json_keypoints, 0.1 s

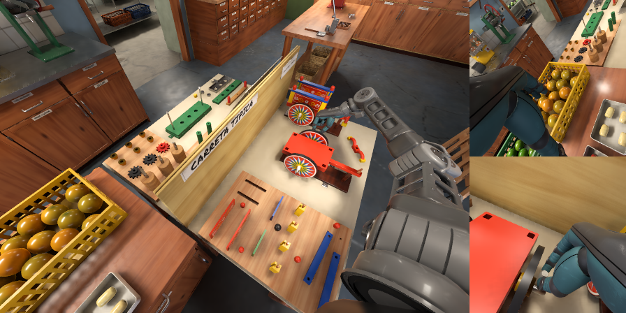R 312 -757 985, -3 26 -97, 99 16 1, 2, tips 16 35 124, 16 58 126, 7 45 63, -11 44 56. L 420 401 1341, 0 0 -100, -88 47 0, 96, tips 15 12 123, 21 -106 124, 4 -106 125, -13 -107 122. Base. Head -48 55. Camera 209 -54 1603, 39 -43 -81, -74 -67 0
{"right": {"points": [315.5, -787.8, 1100.6, 301.3, -758.4, 984.6, 322.6, -754.8, 984.9], "thumb": [15.6, 34.6, 124.4], "index": [16.5, 57.6, 125.6], "middle": [6.9, 45.0, 62.8], "ring": [-10.8, 43.5, 55.5]}, "left": {"points": [420.3, 401.5, 1461.2, 369.1, 428.6, 1341.1, 471.2, 373.5, 1341.3], "thumb": [15.1, 12.0, 123.1], "index": [21.1, -105.7, 124.2], "middle": [4.0, -106.2, 125.3], "ring": [-12.5, -106.9, 121.5]}, "base": [0.0, 0.0, 0.000], "head": [-0.830, 0.952]}

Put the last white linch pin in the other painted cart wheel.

{"right": {"points": [315.4, -787.9, 1099.7, 301.3, -759.0, 983.7, 321.0, -755.7, 983.8], "thumb": [18.1, 52.5, 118.3], "index": [18.8, 40.6, 119.4], "middle": [6.9, 45.1, 62.9], "ring": [-10.8, 43.6, 55.4]}, "base": [-0.2, 0.0, 0.000]}
